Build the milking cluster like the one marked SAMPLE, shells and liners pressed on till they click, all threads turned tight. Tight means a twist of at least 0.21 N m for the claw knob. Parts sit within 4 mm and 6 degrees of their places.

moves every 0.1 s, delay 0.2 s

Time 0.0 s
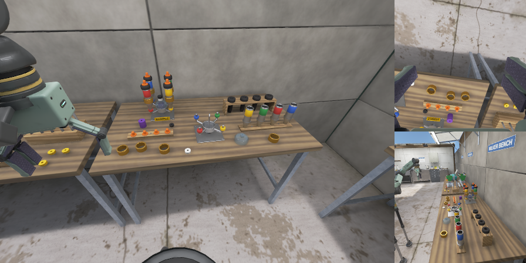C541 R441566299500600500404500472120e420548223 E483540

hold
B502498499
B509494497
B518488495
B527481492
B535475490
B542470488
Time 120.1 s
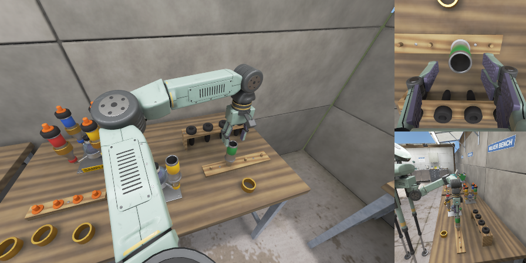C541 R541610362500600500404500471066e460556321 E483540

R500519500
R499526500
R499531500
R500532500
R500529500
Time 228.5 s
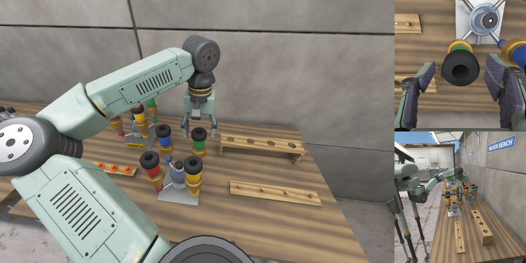C543 R505593344500600500401500514076e435556293 E508542

R497481498500499499500
R492474494500498500500
R484473490500496500500
R474477485499494500500
R464486481499493500500e483499468
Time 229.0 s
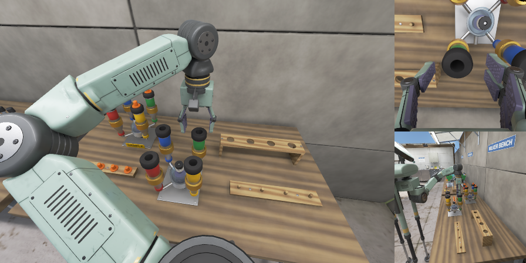C543 R503584343500600500401500512076e435553292 E508542

R456496480500492500500e481494453
R452504481500491500500e481497448
R450509485500490500500e483506455
R449513490499490500500e488503457
R447517495499490501500e491502460
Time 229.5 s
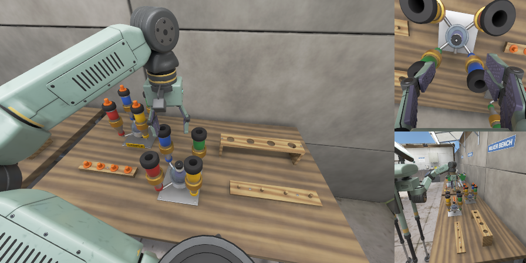C543 R482580333501600501400501498076e427550272 E508542

R449518499500491501500e492508470
R452521504500492501500e492515481
R452525508500491500500e493517487
R455528512500491500500e496511491
R459531514500492501500e499501493
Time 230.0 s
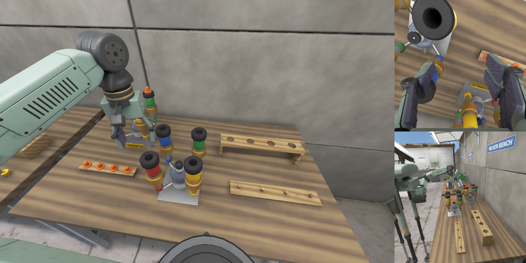C543 R455590333501600500402501481076e421555254 E508542

R462536516500493501500e498505497
R467539516501494501500e496514503
R473544515501494501500
R479546513500495501500
R484549511500496501500
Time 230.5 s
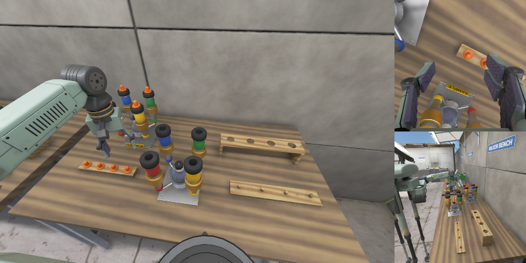C543 R435608340501600500405501468076e419561252 E508542

R489546509
R494539506501499500500
R498529503
R499521501
R500514501
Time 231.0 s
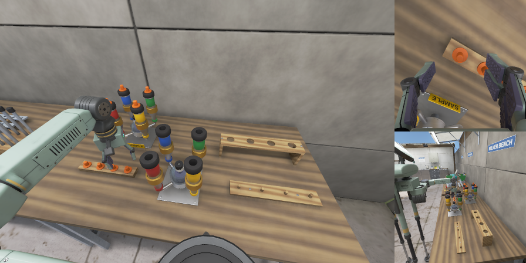C543 R428631344501600499407501463076e417573255 E508542

R500507501
hold
hold
R500500500500500501466
R500500500
R501500500500500500500
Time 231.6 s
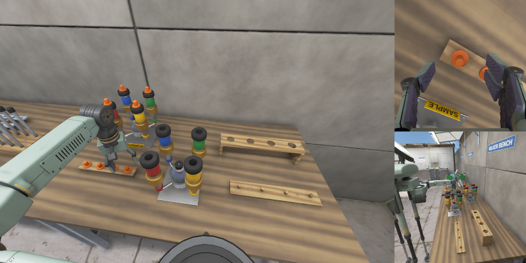C543 R428636344501600500407500463076e416576255 E508542

hold
hold
hold
hold
hold
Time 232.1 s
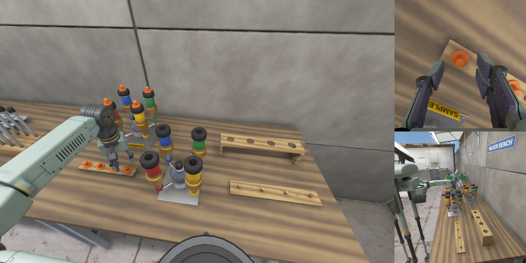C543 R428636344500600500407500463045e416576255 E508542

hold
R500504500
R500509500
R501513501
R501515501
R500512500
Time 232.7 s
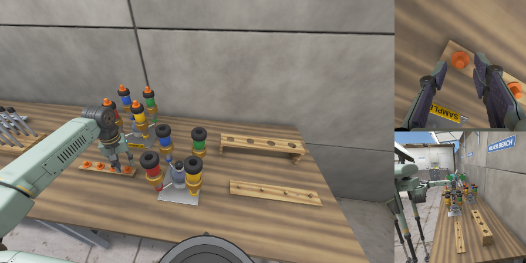C543 R428638344500600500407500463042e416577255 E508542

R500508500
R500504500
hold
hold
R500500500500500500466
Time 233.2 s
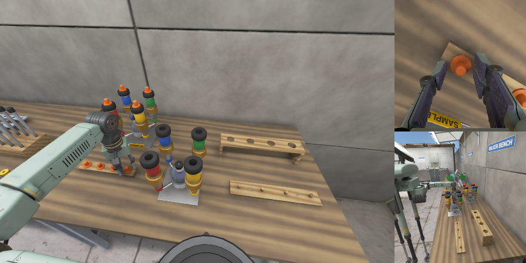C543 R428643345500600500407500463042e416579255 E508542

hold
hold
hold
hold
hold
hold
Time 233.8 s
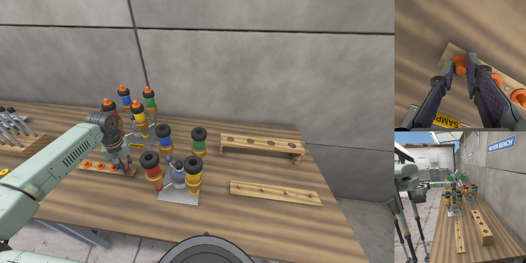C543 R428643345500600500407500463016e416579255 E508542

hold
hold
hold
hold
R500494500
